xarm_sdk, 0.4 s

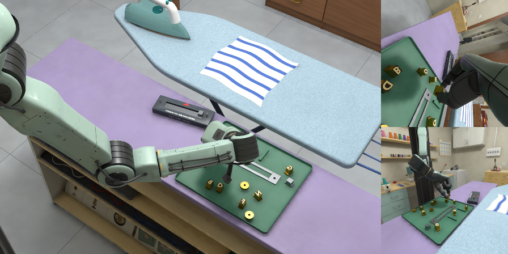R 634 -19 89, 47 23 -85, -40 92 3, 3, tips 20 40 148, 22 71 150, 8 54 76, -13 51 68. Camera 43 -875 1408, 31 57 -76, 87 -49 -1
arm.set_servo_cartesian([633.8, -18.8, 88.6, 177.7, 31.4, -157.9])
arm.set_gripper_position(23)
arm.move_thumb(19.8, 40.3, 148.2)
arm.move_index(22.4, 71.3, 149.8)
arm.move_middle(8.2, 53.7, 75.7)
arm.move_ring(-13.4, 50.6, 67.7)

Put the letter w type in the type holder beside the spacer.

arm.set_servo_cartesian([688.0, 30.9, 102.9, 175.8, 34.5, -176.1])
arm.set_gripper_position(0)
arm.move_thumb(21.7, 58.7, 142.4)
arm.move_index(24.3, 54.4, 143.3)
arm.move_middle(8.2, 53.2, 76.4)
arm.move_ring(-13.4, 50.7, 67.5)
